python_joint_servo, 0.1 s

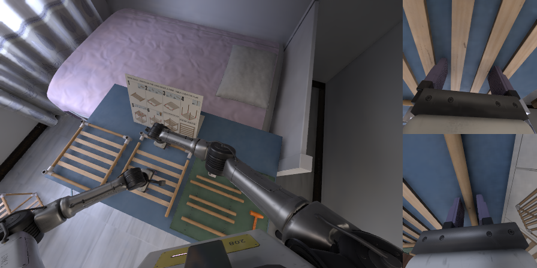R joints 46 -17 -71 41 39 -77 -3, 488 155 16, 0 0 -100, 86 -50 0, 28. L joints 37 57 -89 117 41 -67 -49, 293 264 12, 0 0 -100, -87 49 0, 84. Torso joints 442. Base. Camera 215 -10 785, 36 -6 -93, -17 -98 0
right.servo_j([0.802, -0.301, -1.233, 0.711, 0.675, -1.346, -0.057])
right.gripper.move(0.028)
left.servo_j([0.639, 0.994, -1.560, 2.044, 0.721, -1.164, -0.857])
left.gripper.move(0.084)
torso.move(0.442)
base.move(0.000, 0.000, 0.000)

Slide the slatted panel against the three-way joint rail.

right.servo_j([0.803, -0.302, -1.233, 0.706, 0.673, -1.342, -0.059])
right.gripper.move(0.000)
left.servo_j([0.637, 0.990, -1.561, 2.035, 0.719, -1.160, -0.859])
left.gripper.move(0.044)
